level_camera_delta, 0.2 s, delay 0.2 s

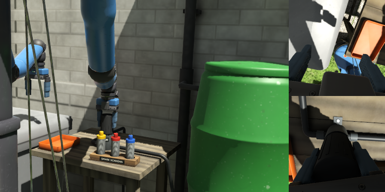R -155 383 1521, 0 100 0, 98 0 -19, 59. L -500 267 1605, 0 100 0, 94 0 -34, 94. Base. Camera 1297, 1 16 99, 100 -4 0

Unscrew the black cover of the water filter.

R501500500500506500515 L500500500 B500500500
